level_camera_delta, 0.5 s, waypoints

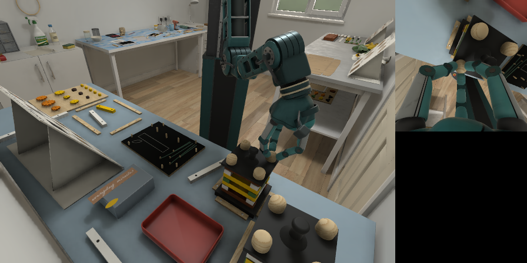R 207 342 398, -12 99 -2, -74 -8 67, 17, tips 0 -17 152, 14 8 153, -15 9 153. Base. Camera 501, 2 58 81, 100 -3 0

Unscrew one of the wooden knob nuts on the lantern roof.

R500497499511408501490t500504500i496498498m505497499 B500500500
